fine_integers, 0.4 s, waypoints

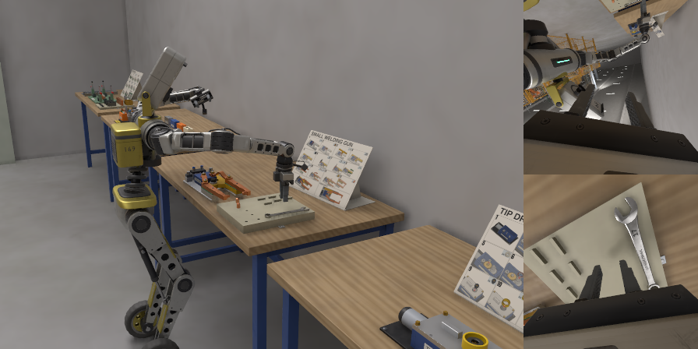R 500 -426 932, 0 1 -100, -14 -99 -1, 32. L 354 216 1244, -20 -98 -6, 88 -21 43, 56. Base. Camera -375 -2223 1664, 38 88 -30, 92 -39 0
50030,-42608,93204,-31274,2265,-3,3238,35414,21610,124376,15509,7770,-10031,5594,0,0,0

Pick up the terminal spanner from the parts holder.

51812,-48562,92668,-31403,-1192,-35,3296,35387,21639,124365,15509,7766,-10035,5594,-2,-1,-4
